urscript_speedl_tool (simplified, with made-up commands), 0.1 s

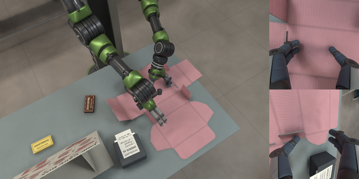R 64 920 356, 43 84 -32, 47 -51 -72, 79, tips 0 -49 145, 12 48 147, -12 47 147. L 99 982 545, 23 94 -27, -83 4 -56, 81, tips 0 50 145, 12 -48 146, -12 -48 146. Base. Camera 1004, -4 87 48, 100 4 0

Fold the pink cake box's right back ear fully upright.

right: speedl(in_tool([0.056, -0.054, 0.101, 0.04, -0.11, 0.06]), a=5)
right: rq_move(93)
right: set_thumb([0.000, 0.000, 0.000])
right: set_index([0.000, 0.000, 0.000])
right: set_middle([0.000, 0.000, 0.000])
left: speedl(in_tool([0.000, 0.000, 0.000, 0.00, 0.00, 0.00]), a=5)
left: rq_move(121)
left: set_thumb([0.000, 0.000, 0.000])
left: set_index([0.000, 0.000, 0.000])
left: set_middle([0.000, 0.000, 0.000])
set_base([0.000, 0.000, 0.00])
